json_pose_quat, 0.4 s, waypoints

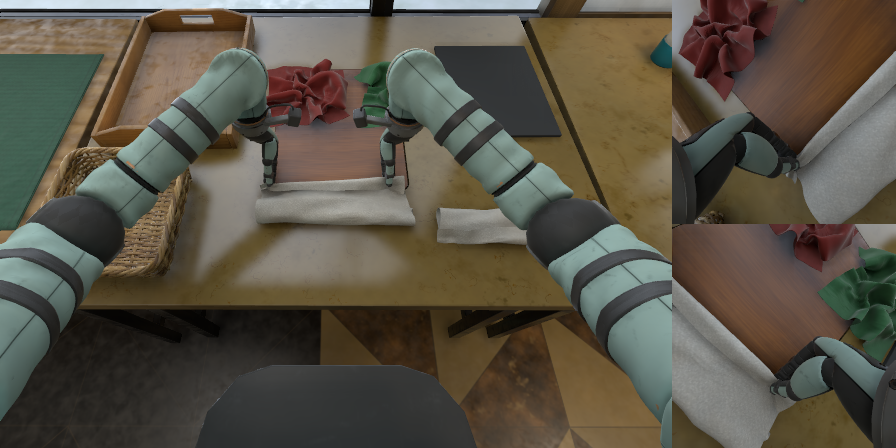R 532 -98 23, -61 0 -79, 79 1 -61, 0, tips 10 31 105, 15 42 105, 3 41 105. L 533 126 23, -62 0 -79, -79 0 62, 0, tips 12 -30 105, 15 -40 105, 4 -40 105. Base. Head 0 52. Camera 164 0 543, 46 0 -89, 0 -100 0
{"right": {"position": [0.532, -0.098, 0.023], "rotation": [0.229, -0.667, -0.671, 0.228], "gripper": 0.000, "thumb": [0.010, 0.031, 0.105], "index": [0.015, 0.042, 0.105], "middle": [0.003, 0.041, 0.105]}, "left": {"position": [0.533, 0.126, 0.023], "rotation": [0.230, 0.668, -0.669, -0.232], "gripper": 0.000, "thumb": [0.012, -0.030, 0.105], "index": [0.015, -0.040, 0.105], "middle": [0.004, -0.040, 0.105]}, "base": [0.000, 0.000, 0.000], "head": [0.000, 0.899]}

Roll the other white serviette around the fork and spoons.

{"right": {"position": [0.539, -0.098, 0.019], "thumb": [0.014, 0.048, 0.099], "index": [0.017, 0.031, 0.101], "middle": [0.004, 0.037, 0.103]}, "left": {"position": [0.540, 0.126, 0.019], "thumb": [0.014, -0.047, 0.099], "index": [0.016, -0.030, 0.100], "middle": [0.004, -0.036, 0.103]}, "head": [-0.001, 0.899]}
